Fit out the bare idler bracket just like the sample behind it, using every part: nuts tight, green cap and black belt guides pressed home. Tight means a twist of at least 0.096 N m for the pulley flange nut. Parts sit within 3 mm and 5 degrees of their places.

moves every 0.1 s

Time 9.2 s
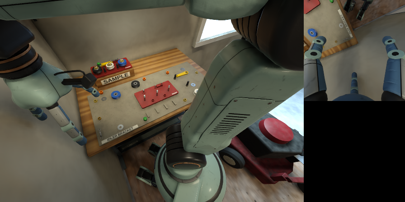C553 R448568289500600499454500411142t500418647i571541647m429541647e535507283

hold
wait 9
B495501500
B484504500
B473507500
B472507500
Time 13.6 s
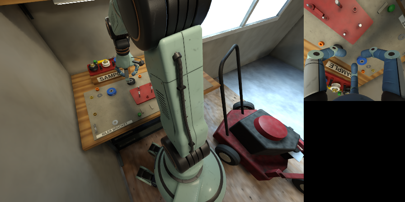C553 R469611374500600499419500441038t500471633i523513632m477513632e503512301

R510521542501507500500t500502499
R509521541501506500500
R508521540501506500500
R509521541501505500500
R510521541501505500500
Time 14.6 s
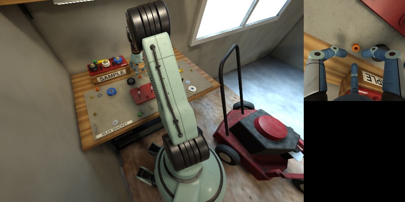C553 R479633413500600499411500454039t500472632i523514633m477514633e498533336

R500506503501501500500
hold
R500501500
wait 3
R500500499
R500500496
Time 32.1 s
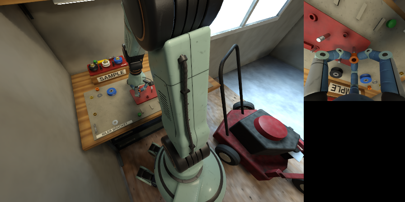C553 R482628361500600500411500455016t500483632i513508632m487508632e505511298

R500505500
R500504500t500508495i489491491m510493493
hold
hold
R500506500
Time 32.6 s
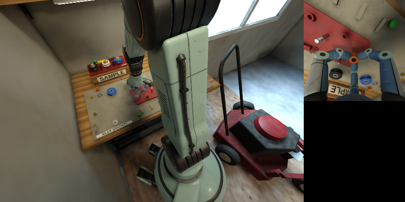C553 R482630361500600500411500455016t500483632i513508632m487507632e505511299

R500513500
R500516501
R500515500
R500514500
R500514500
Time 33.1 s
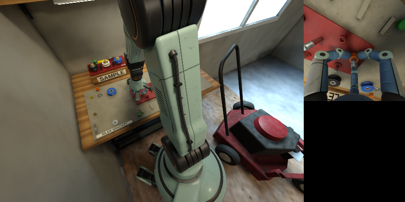C553 R482638361500600500411500455016t500483632i514507632m487507632e502513304

R500510500
R500506500
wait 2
Rt500506497i491494494m508495495
Rt500502499i497498498m503498498
R500500500t500499500i501500500m499500500
Rt500497500i503502500m497502500
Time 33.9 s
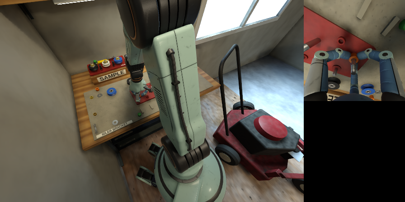C553 R482640361500600500411500455017t500482632i514508632m486507632e502514305

R500496500t500495500i504502500m496502500
R500491500
R501480501t500498500i503502500m497502500
R502471503t500497500i505503500m495503500
R508470513
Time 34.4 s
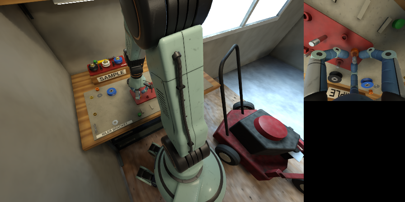C553 R482632362500600500411500455028t500477632i519510632m482510632e504512300

R516476526m496502501
R523487538
R527498545
R529504548m500501500
R529507548
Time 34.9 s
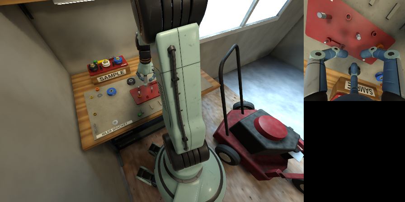C553 R495626382500600499411499455034t500475632i522512632m478512633e506515311

R529507548
R530507549
R529507547
R529508548
R529508549
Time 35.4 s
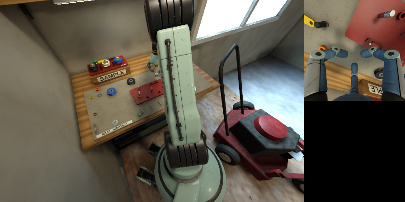C553 R509630405500600499411499455034t500475632i522512632m478513633e510526332

R528508547
R525510540
R520512533
R511510519
R504508508
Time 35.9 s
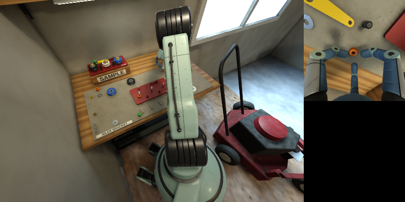C553 R523635427500600499411499455034t500475632i522512632m478513633e517539347

hold
hold
hold
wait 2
R499506500
R499512500
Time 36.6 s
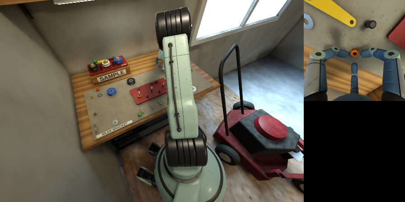C553 R523637427500600500411500455034t500475632i522512632m478513633e517540348

R499514500
R499513500t500504500i497499500m503498500
R500509500t500503499i497499499m503498498
R500504500t500503500i497499500m503498500
R500502500t500502499i496498498m504498498
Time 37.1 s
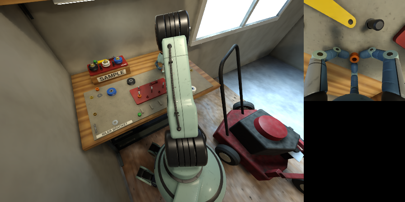C553 R523643427500600500411500455029t500478632i520511632m481511632e517542350

Rt500501501i499499501m501500501
Rt500502499i496498498m504498498
Rt500503501i498499501m502498501
Rt500504501i497498501m503498501
Ri498499502m502498502
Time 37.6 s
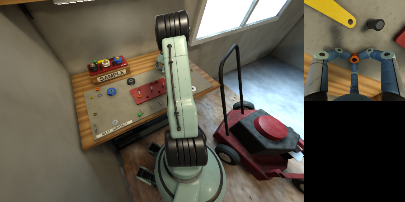C553 R523643427500600500411500455020t500482633i516509632m485509632e516542350

Rt500504500i497498501m504498501
Rt500499500i499500500m501500500
Rt500503497i495497496m505497496
Rt500506496i491494493m509495493
Rt500509494i488493491m512493491
Rm511494492
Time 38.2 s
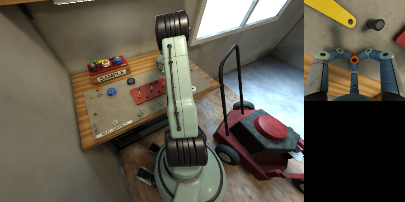C553 R523643427500600500411500455016t500483632i514508632m487507632e516542350

hold
hold
R499495499
R498490496
R496485488
R492482479500499500500
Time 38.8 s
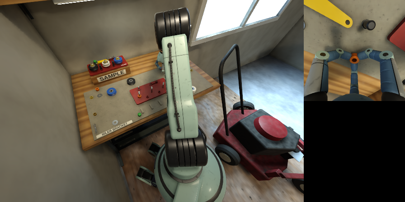C553 R522639425500600500411500455016t500484632i514508632m487507632e516538347

R487481468
R484483459
R482484453
R481486451
R481486450
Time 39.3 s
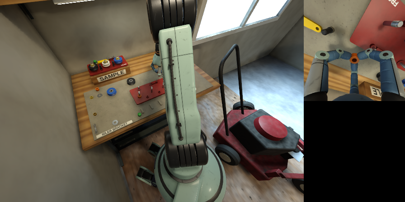C553 R514631406500600501411500454016t500484632i514508632m487507632e511523328

R481486450
R481487450
R481488451
R483492456
R486497464
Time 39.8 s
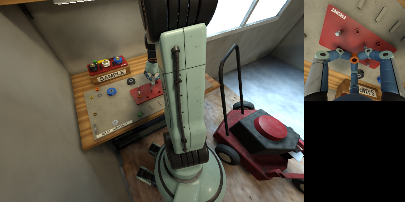C553 R503624377500600501411501454016t500484632i514508632m487507632e508512305

R492502479
R497505492
hold
hold
hold
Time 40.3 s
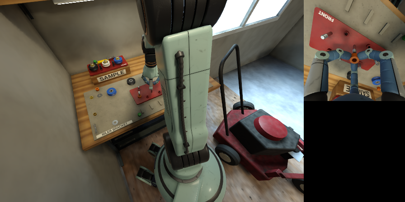C553 R500625371500600500411500454016t500484632i514508632m487507632e508511301

hold
hold
R500502500
R500504500
R500505500
R501505500
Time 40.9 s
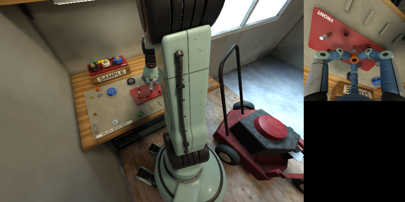C553 R500627371500600500411500454016t500484632i514508632m487507632e508511302

R501505500
R500504500
R500504500
R500504500
R500504500
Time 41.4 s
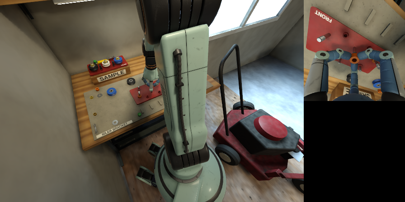C553 R501629371500600500411500455016t500484632i514508631m487507632e507512304

R500504500
hold
hold
hold
R500506500
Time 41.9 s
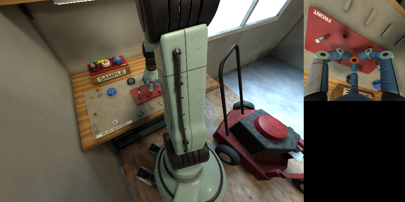C553 R501630371500600500411500454016t500484632i514508631m487507632e507512304

R500513501
R499516501
R499516500
R500516500t500507497i489493492m511495493
R500514500
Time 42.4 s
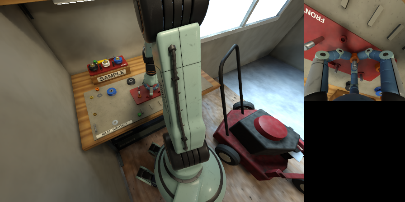C553 R501638371500600500411500454015t500484632i515508631m487507631e506514309

R500510501
R500506501
hold
hold
Rt500504498i494497497m505497497
R500501500t500501500i499500500m501500500
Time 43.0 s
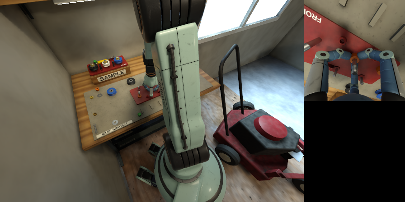C553 R501640371500600500411500454016t500484632i515508631m487507631e506515311

Rt500498500i502501500m498501500
R500500500t500495500i503502500m496502500
R500497500i503502500m496502500
R500491500
R500480500t500498500m497502500
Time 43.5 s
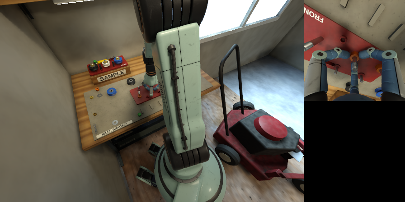C553 R501637371500600500411500454025t500479632i518510632m483510632e506514310

R497471500t500496501i503502501m495503501
R485470501i503502501
R470475502500498500500
R456486504500496500500
R448496505500495500500t500499500i501501500
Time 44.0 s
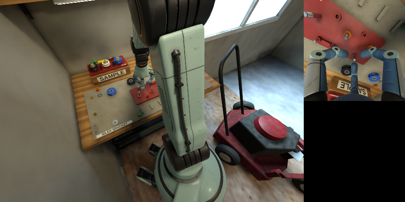C553 R486625373501600500413501451033t500475633i521512633m479512632e505512304

R444503505499494501500
R443505505500493501500
R443506504500493501500
R443506504500492501500
R444506505500492501500
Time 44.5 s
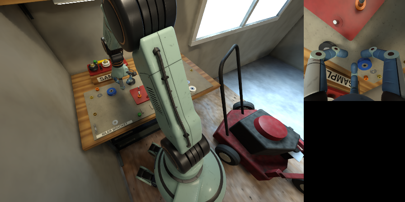C553 R456628375501600500420500440034t500475633i522512633m479512632e495519311

R445506505500492501500
R444506505500492501500
R445506505500493501500
R444506505500493501500
R446507504500494501500
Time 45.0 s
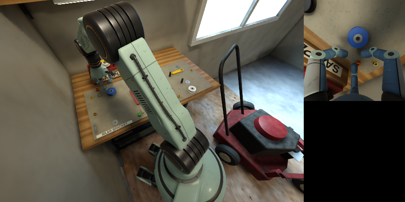C553 R425631379501600500429500429034t500475633i522513633m479512632e480531320

R452509504501496501500
R461511503501497501500
R476510502
R492508501
hold
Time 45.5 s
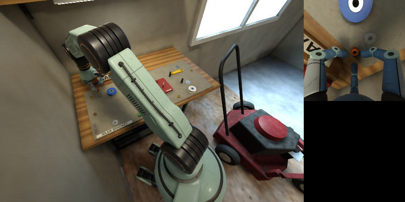C553 R411636380500600500432500427034t500475633i522513633m479512632e470541324

hold
hold
hold
hold
R500506499
R501512499
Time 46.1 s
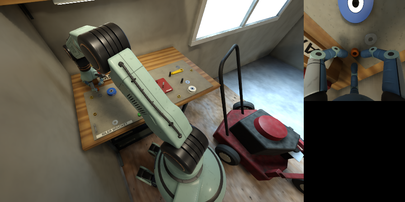C553 R411638380500600500432500427034t500475633i522513633m479512632e470541324

R501514499
R500513500t500504500i497498500m503498500
R500510500t500503499i497498499m503498499
R500505500t500503500i497498500m503499500
R500502500t500503499i496498498m504498498
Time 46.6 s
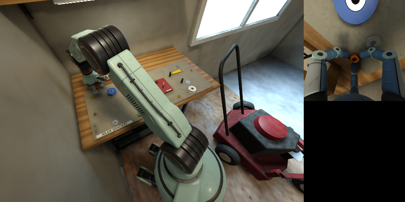C553 R412642379500600500432500427028t500478632i519511632m481511632e469543325

Rt500503500i496498500m503498500
Rt500503501i496498501m504498501
Rt500503500m503498501
Rt500504500i496498500m504498500
Rt500504500i495497500m504497500
Rt500500499i498499498m502499498
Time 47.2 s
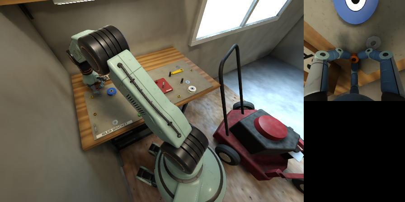C553 R412643380500600500432500427018t500483633i514508633m486508633e469543325

Rt500503497i494496495m507496495
Rt500507494i489494491m511494491
Rt500509494i488493491m512493491
Rt500508495i489494492m511494492
Ri489494493
hold
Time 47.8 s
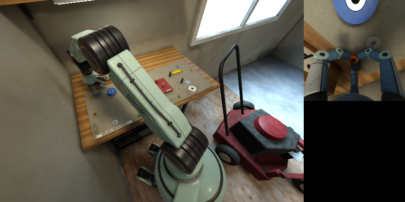C553 R412643380500600500432500427016t500483631i514507632m487508632e469543325

hold
R501496500
R504491500
R513486500
R523484501499501500500
R536485501499502500500
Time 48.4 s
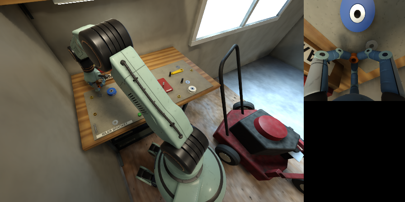C553 R416638380500600500432500427016t500483631i514507632m487508632e473538323

R545488501500503499500
R551490501500504499500
R553491501500505500500
R555492502500506500500
R553492501500506499500
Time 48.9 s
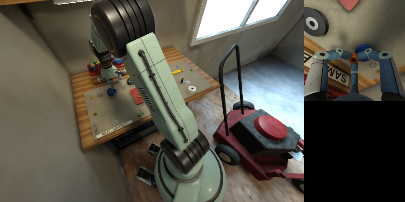C553 R444632380499600500425499433016t500483631i514507632m487508632e487525318

R553493501500506499500
R553493501500506499500
R554492501499506499500m511493492
R553492502499506499500
R553493502500506499500
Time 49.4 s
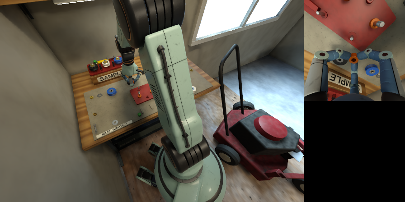C553 R474628380499600500418499442016t500483631i513507632m487508632e499517312

R553493501500507499500
R553492501500506499500
R554493502500505499500
R554493502500505499500
R552494501500504499500
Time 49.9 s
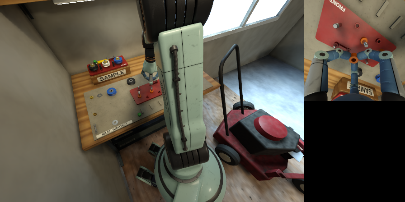C553 R503624380499600500412499452016t500483631i513507632m487508632e508513308

R547498501500503499500
R538502501500502499500
R522505501
R508505501
hold
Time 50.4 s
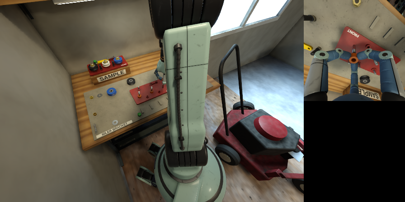C553 R519625380500600500411500455016t500483631i513507632m487508632e512513309

hold
hold
hold
hold
R500502500
R499504500
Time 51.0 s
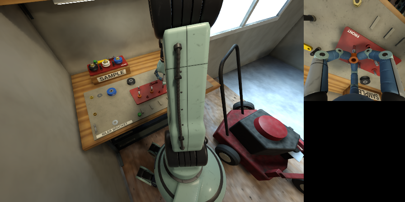C553 R519626381500600500411500454016t500483631i513507632m487508632e512513309

R499506499
R500505499m510492492
R500504500
R500504500
R500504500
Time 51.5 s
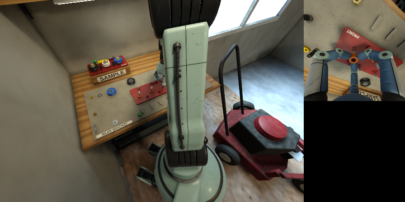C553 R519628380500600500411500454016t500483632i513507632m486507632e512514311

R500504500
R500505500
R500505500
hold
hold
hold
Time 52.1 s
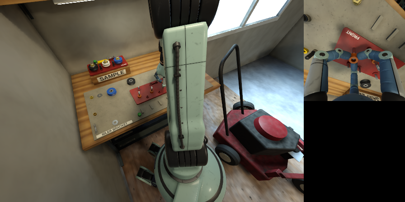C553 R519630380500600500411500455016t500482632i513508632m486507632e512514312

R499506500
R499513500
R500516501
R500515501
R499514501
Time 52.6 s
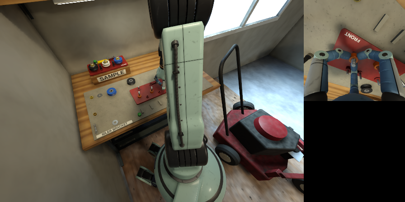C553 R519636380500600500411500455016t500482632i513507632m486507631e511516315

R499514500
R500511500
R500507500
hold
hold
Rt500504498i495497497m506496497
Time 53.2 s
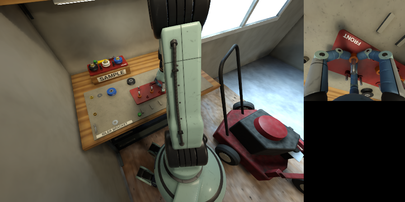C553 R519640380500600500411500455016t500482632i513507632m486507631e511517318

R499501501t500501500i499500500m501500500
Rt500498500i502501500m498501500
R500500500t500496500i504502500m496502500
R500497500t500496500m496502500
R500491500
R500481500t500499500i503502500m497502500
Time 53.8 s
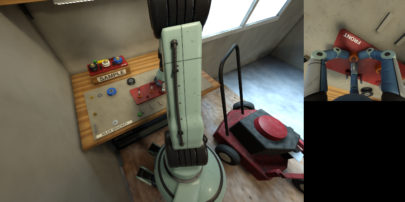C553 R519639380500600500411500455024t500478632i517509632m483509632e511516317

R500473499m498502501
R496466498500501500500t500500501i502502501
R490464495
R476472488499502500500
R462483481499504500500
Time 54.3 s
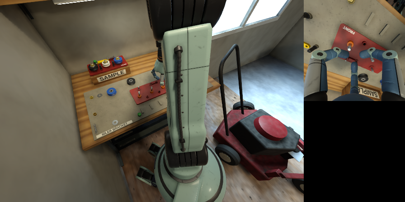C553 R513622378500600500410500456028t500477633i519511633m481511632e510512305

R454494478500505500500
R452500476500506500500
R452503476499507501500
R451504476499508501500
R452504477500508501500
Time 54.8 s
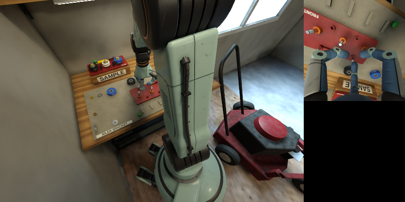C553 R488621365501600500405501467028t500478633i519511633m481511632e507510296

R451504476500508501500
R451504476500509501500
R450504476500509501500
R452504477499509501500
R452504477499509501500
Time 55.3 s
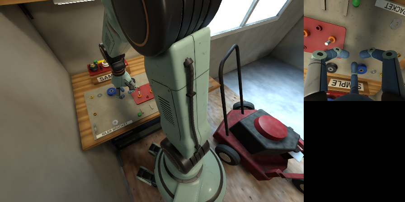C553 R462623353501600500401501483028t500478633i519511633m481511632e503511295

R451504476500509501500
R451504476500508501500
R451504476499508501500
R452505477499508501500
R452510477500507501500
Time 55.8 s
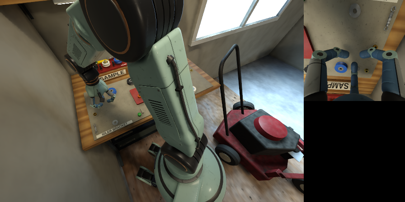C553 R435625340501600500400501499028t500478633i519511633m481511632e493514297

R456517479500505501500
R467524484500504501500
R480528491
R492521496499501501500
R498511499
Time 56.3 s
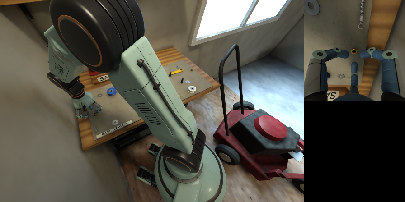C553 R421636333501600500400501505028t500478633i519511633m481511632e481521300

R500504501
hold
hold
hold
hold
R501505499
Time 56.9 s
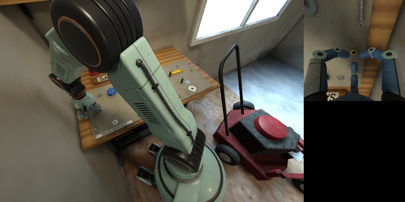C553 R420637333500600500400500505028t500478633i519511633m481511632e481522301

R502510499
R502512500
R501511501t500501500i499499500m501500500
R500510500t500503498i497498498m503498498
R499507500t500504500i497498500m503498500
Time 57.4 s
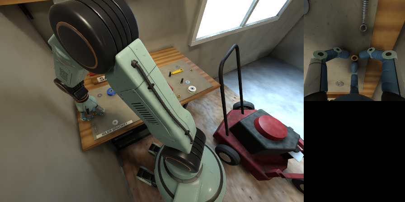C553 R421643333500600500400500506025t500479632i518510632m483510632e478523302

R500504500t500503499i497498498m503498499
Rt500504499i495497498m505497498
Rt500505497i492496495m508496495
Rt500505498i493496496m507496496
Rt500504499i494497498
